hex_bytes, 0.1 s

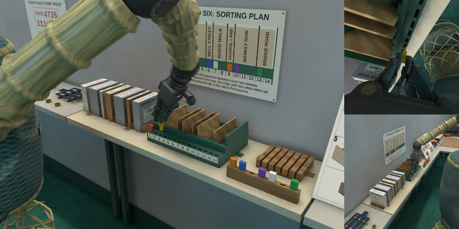R -53 464 1055, -39 87 31, -63 -1 -78, 11. Base. Camera 585, -1 40 92, 100 3 0

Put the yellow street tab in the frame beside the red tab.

810803839800800800FFF800800800
